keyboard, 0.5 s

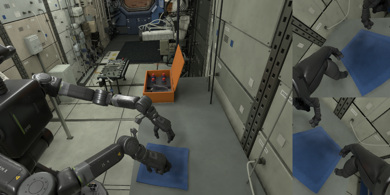R 0 703 474, 3 100 0, 100 -3 4, 50, tips 15 14 124, 24 79 125, 7 79 125, -10 40 66, -22 39 60. L 41 704 661, 3 100 0, -89 3 45, 51, tips 15 -14 125, 24 -80 125, 6 -79 125, -10 -41 66, -22 -39 59. Base. Camera 797, -4 55 84, 100 7 0

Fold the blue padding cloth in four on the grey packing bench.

R> d7 f56 w1 x1 L> d7 f55 s3 e1
